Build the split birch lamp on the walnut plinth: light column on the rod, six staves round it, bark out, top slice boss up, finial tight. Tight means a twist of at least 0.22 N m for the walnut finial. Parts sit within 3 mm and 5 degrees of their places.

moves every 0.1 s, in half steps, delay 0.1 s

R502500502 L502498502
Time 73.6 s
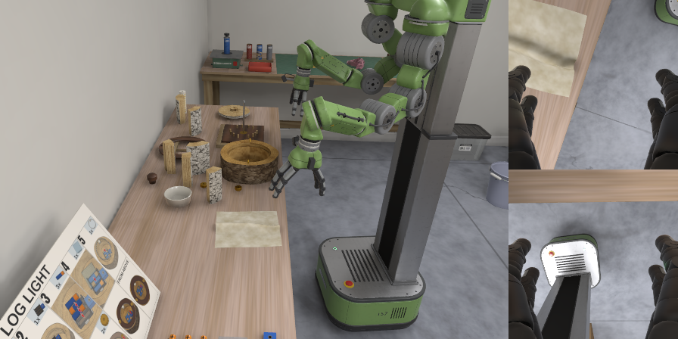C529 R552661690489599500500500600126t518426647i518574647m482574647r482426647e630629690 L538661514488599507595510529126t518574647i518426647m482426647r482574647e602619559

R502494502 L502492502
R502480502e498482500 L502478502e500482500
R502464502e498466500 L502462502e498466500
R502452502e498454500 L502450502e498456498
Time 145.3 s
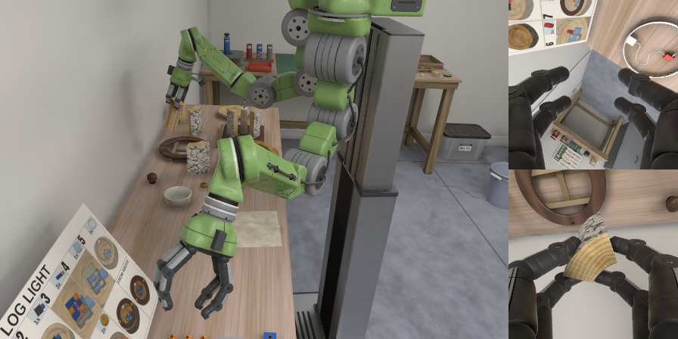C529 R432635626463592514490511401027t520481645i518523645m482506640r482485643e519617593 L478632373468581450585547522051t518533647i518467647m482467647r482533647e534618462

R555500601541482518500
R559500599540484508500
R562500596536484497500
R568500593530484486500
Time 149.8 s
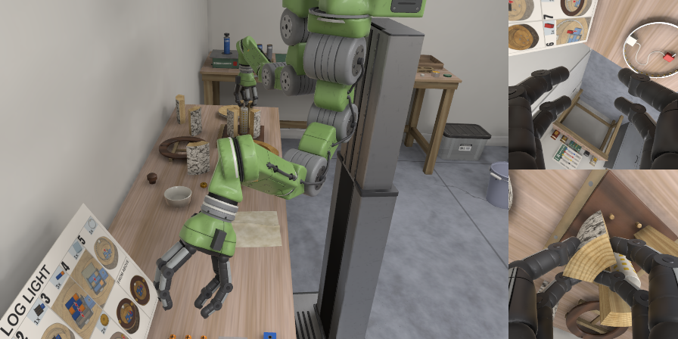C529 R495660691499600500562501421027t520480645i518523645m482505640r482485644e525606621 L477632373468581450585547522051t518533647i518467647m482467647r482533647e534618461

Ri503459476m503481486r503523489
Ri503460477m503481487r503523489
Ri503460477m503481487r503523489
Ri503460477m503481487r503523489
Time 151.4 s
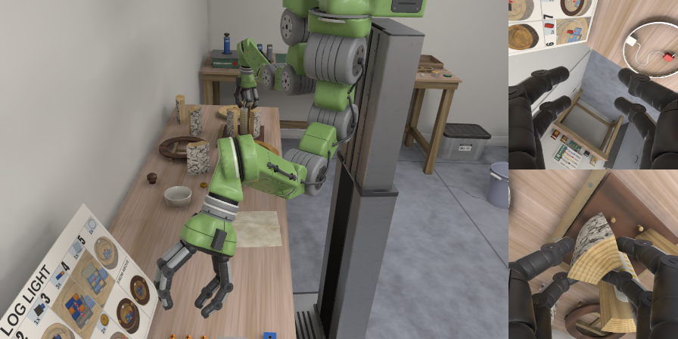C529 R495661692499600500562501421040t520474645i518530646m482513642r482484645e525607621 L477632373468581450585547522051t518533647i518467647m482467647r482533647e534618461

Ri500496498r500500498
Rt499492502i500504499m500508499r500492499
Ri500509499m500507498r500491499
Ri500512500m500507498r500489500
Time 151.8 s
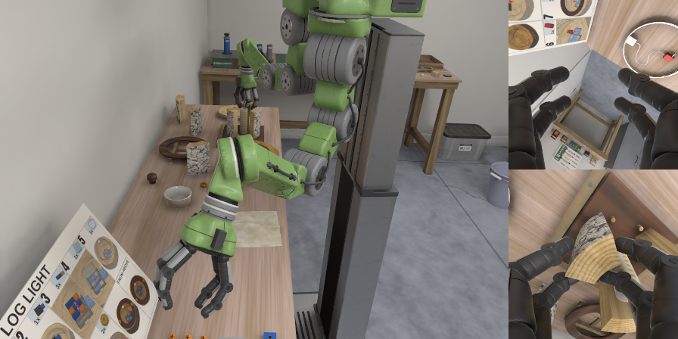C529 R495662692499600500562501421045t519470646i518530644m482513640r482480644e525607621 L477632373468581450585547522051t518533647i518467647m482467647r482533647e534618461

Ri500505501m500510500r500495501
Ri500499501m500514503r500500501
Rm500514504
Rm500508504
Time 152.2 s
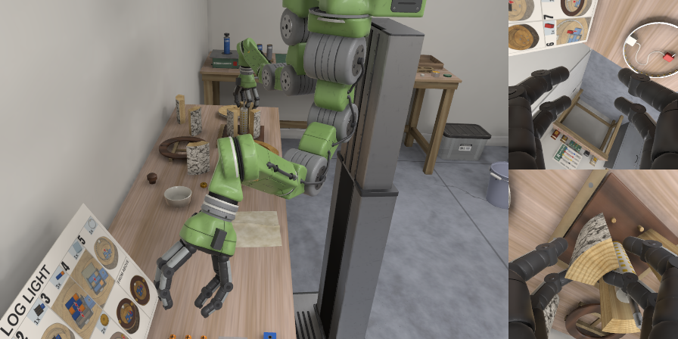C529 R495662692499600500562501421055t519466647i518537645m482522639r482474645e525607621 L477632374468581450585547522051t518533647i518467647m482467647r482533647e534618461

Ri500498500m500500503r500502500
Rm500493502r500502500
Rm500492502
Rm500492500
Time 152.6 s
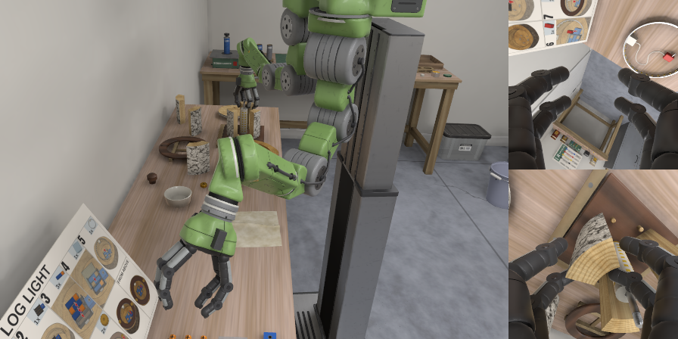C529 R495661692499600500562501421053t519466647i518535645m482522643r482475645e525607621 L477632373468581450585547522051t518533647i518467647m482467647r482533647e534618461

Rm500494500
hold
hold
hold
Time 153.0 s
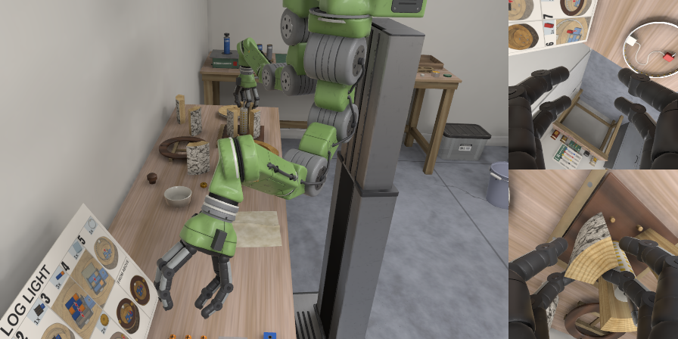C529 R495661691499600500562501421053t519466647i518535645m482516643r482476645e525607621 L478632373468581450585547522051t518533647i518467647m482467647r482533647e534618461

hold
hold
hold
R500490498t500501500i500499501m500521504r500490502
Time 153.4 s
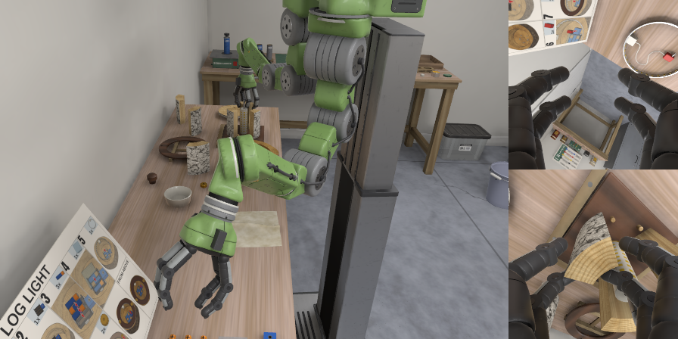C529 R495661691499600500562501421053t519466647i518535645m482515643r482476645e525607621 L477632373468581450585547522051t518533647i518467647m482467647r482533647e534618461

R500476498m500525504r500491502
R500456498i500499501m500526503
R502438498m500518501
R500432498502500500500m500512500
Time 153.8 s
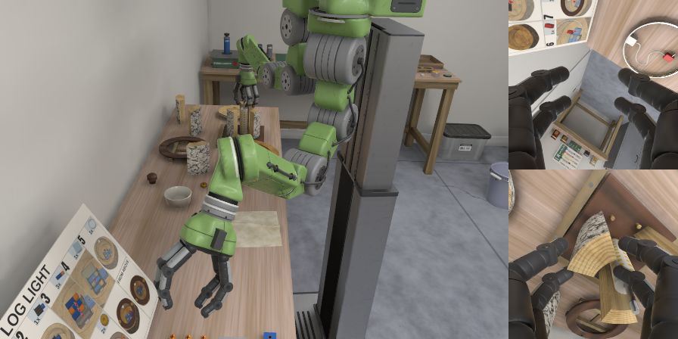C529 R495655691499600500562501421051t519467647i518534646m482538647r482468647e525603621 L477632374468581450585547522051t518533647i518467647m482467647r482533647e534618461

R498440498504500501500m500497500
R488460500509496505500m500491500
R474480504517494508500m500490500
R458494506526490510500
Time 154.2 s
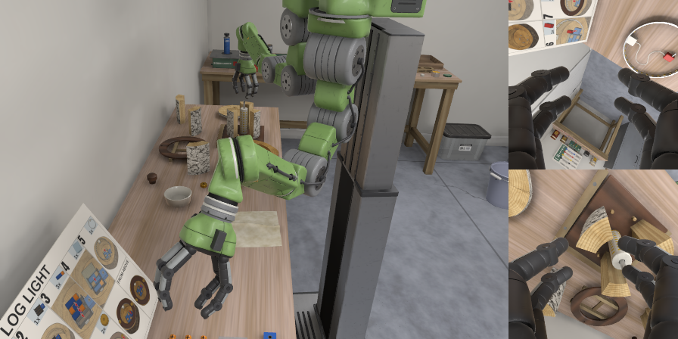C529 R492644691496600505563507423051t519467647i518534646m482538647r482467647e525602619 L477632373468581450585547522051t518533647i518467647m482467647r482533647e534618461

R444498504530488514500
R430500502530484514500
R421498501526482512500
R415500500518482510500
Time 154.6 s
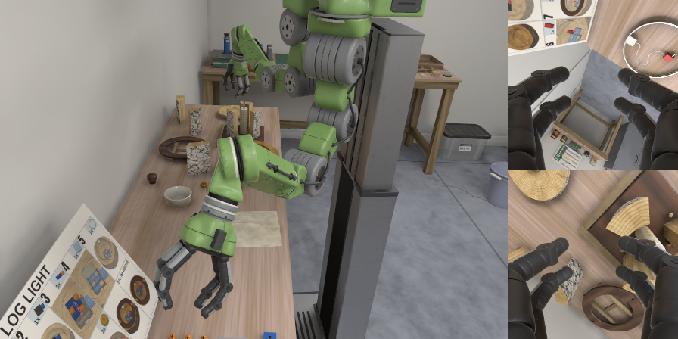C529 R479644693486596525569528433051t519467647i518534646m482534647r482467647e523609614 L477632373468581450585547522051t518533647i518467647m482467647r482533647e534618461

R413498500507482505500
R411500497498480498500
R410500495491480493500
R410508491482482486500
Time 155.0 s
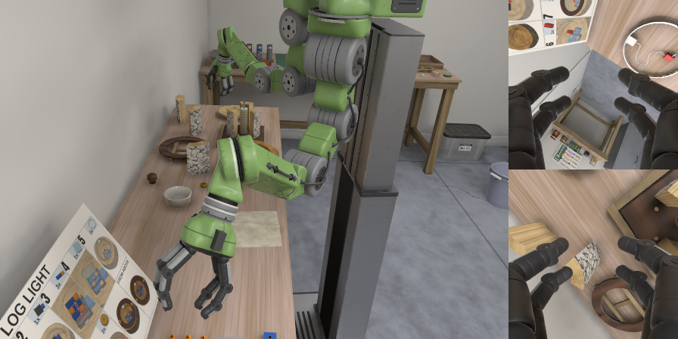C529 R459644692482595526577530444051t519467647i518534646m482534647r482467647e514606619 L477632373468581450585547522051t518533647i518467647m482467647r482533647e534618461

R413518488475484481500
R428532488475486479500
R444544488477488479500
R462538489482492484500
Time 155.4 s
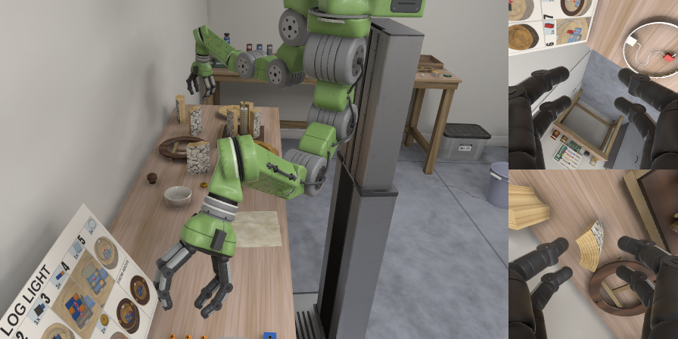C529 R442650690494600507586509450051t519467647i518534646m482534647r482467647e497593631 L477632373468581450585547522051t518533647i518467647m482467647r482533647e534618461

R479524493489494492500
R493510497
hold
hold
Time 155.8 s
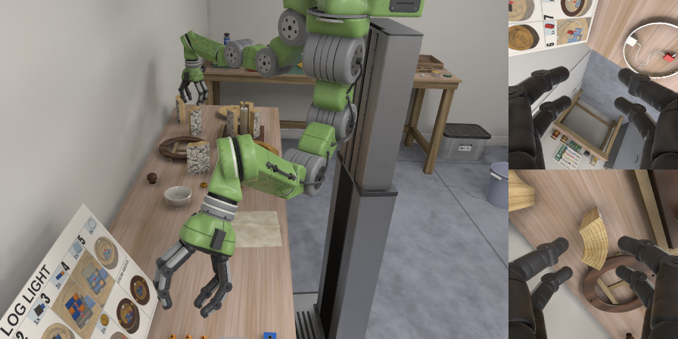C529 R438655689501600500588499453051t519467647i518534646m482534647r482467647e492590634 L477632374468581450585547522051t518533647i518467647m482467647r482533647e534618461

R504498497
R502500498t500502500i500498500m500498499r500501500
R502510498t500504499i500494499m500493498r500506498
R502520498t500501500i500498500m500498500r500501500
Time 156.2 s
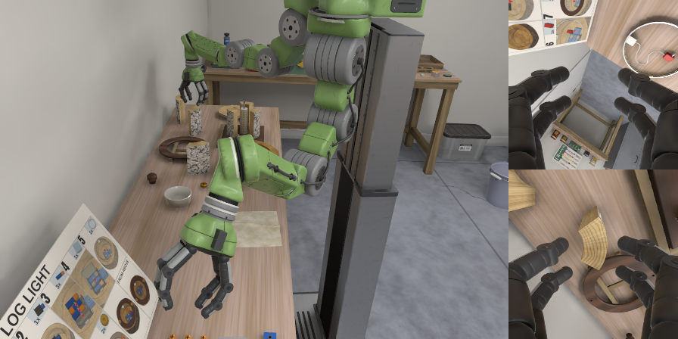C529 R438656688500600500588500453049t519468647i518533646m482533647r482468647e492590634 L477632373468581450585547522051t518533647i518467647m482467647r482533647e534618461

R502528498
R502532498
R502534498
R502532500
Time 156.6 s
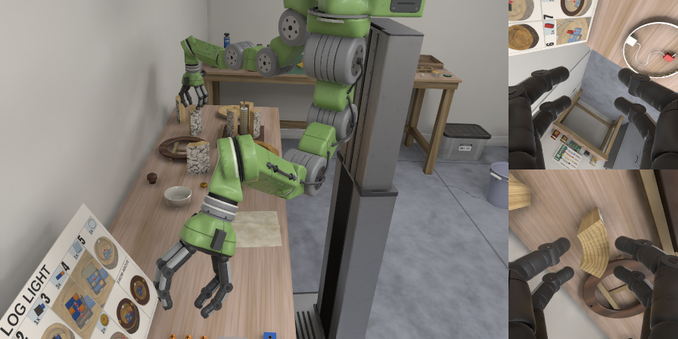C529 R438662688500600500588500452047t519469647i518531646m482531647r482469647e492593634 L477632373468581450585547522051t518533647i518467647m482467647r482533647e534618461

R502526500
R502518500
hold
R502500498
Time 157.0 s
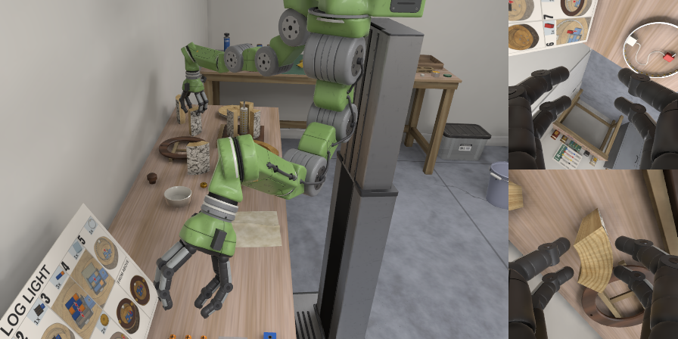C529 R438668688500600500588500453047t519469647i518531646m482531647r482469647e491594634 L477632373468581450585547522051t518533647i518467647m482467647r482533647e534618461

hold
hold
Rt500503500i500498500m500497500r500503500
Rt500508500i500492500m500491500r500509500
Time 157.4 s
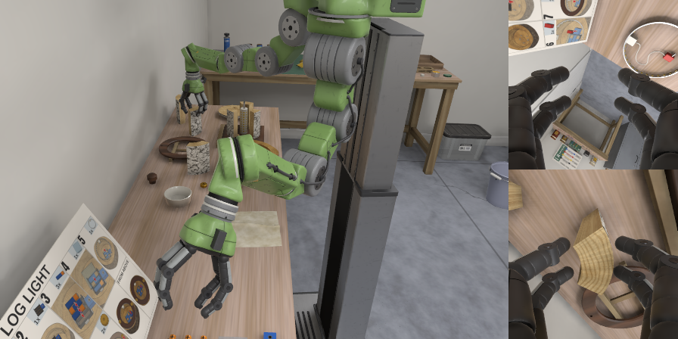C529 R438668688500600500588500453047t519469647i518531646m482531647r482469647e491594634 L477632373468581450585547522051t518533647i518467647m482467647r482533647e534618461

Rt500503500i500498500m500498500r500502500
Rt500509498i500487497m500486497r500513497
Rt500502500i500498500m500497500r500503500
Rt500504500i500500501m500499500r500501500
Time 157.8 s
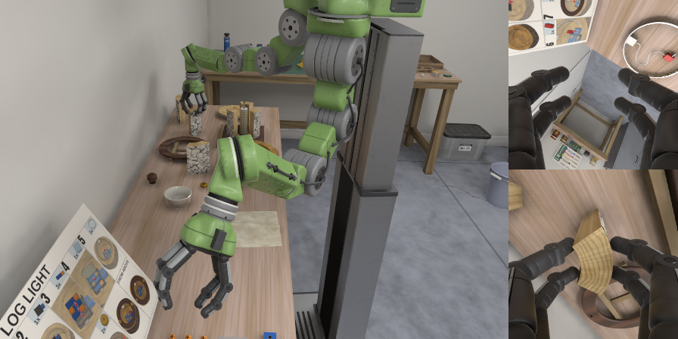C529 R438668688500600500588500453032t519476646i518524646m482524646r482476646e492594634 L477632373468581450585547522051t518533647i518467647m482467647r482533647e534618461

Rt500510497i500486496m500485495r500515495
Rt500521491i500468486m500468485r500532486
R502496500t500529485i500457476m500457475r500542476
R502486500t500528486i500459477m500458476r500541477
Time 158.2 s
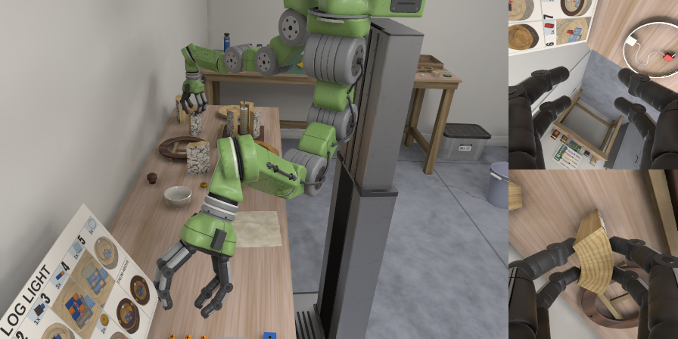C529 R438668688500600500588500453028t518479645i518523646m482522645r482478645e491594634 L477632373468581450585547522051t518533647i518467647m482467647r482533647e534618461

R504474497m500459477
R504452497502502502500r500540478
R503428495505502503500
R505402491507506509500
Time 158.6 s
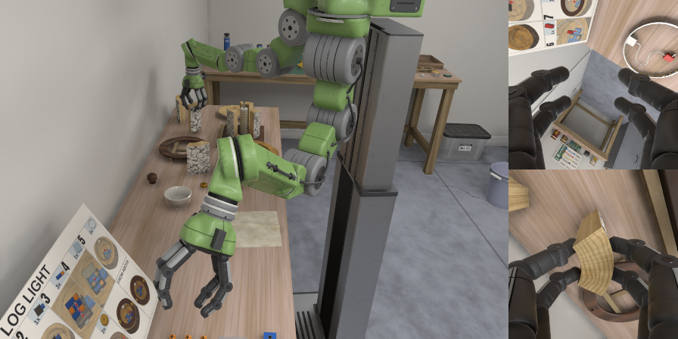C529 R438659688499600502588502452028t518479645i518523645m482522645r482478645e493593632 L477632374468581450585547522051t518533647i518467647m482467647r482533647e534618461

R506388487512510514500e530490467 Le498502500
R509386480519514521500
R512394474524518529500
R514418468525522533500
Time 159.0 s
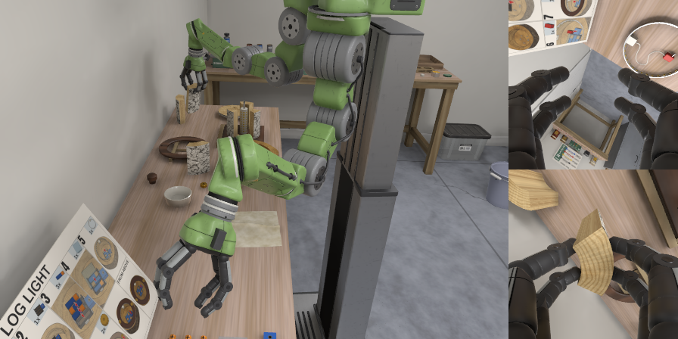C529 R439636685483597516580523445028t518479645i518523645m482522645r482478645e502596622 L477632374468581450585547522051t518533647i518467647m482467647r482533647e534618461

R514440468523524535500
R514466470522524537500
R514484470518522540500
R514494472514520538500
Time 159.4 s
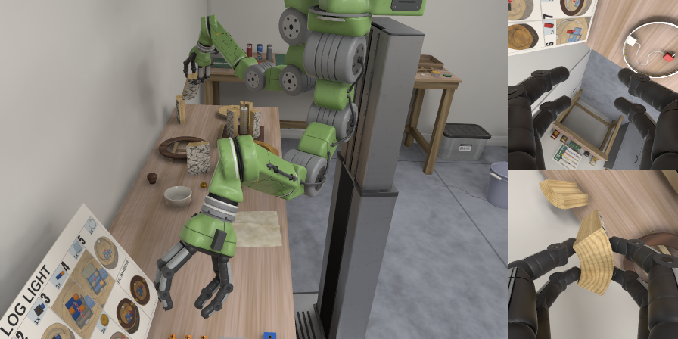C529 R441627679462585536559552439028t518479645i518523645m482522645r482478645e514608609 L477632373468581450585547522051t518533647i518467647m482467647r482533647e534618461

R514498472511518533500
R513500476503516524500
R510500482498512516500
R507500491495508509500
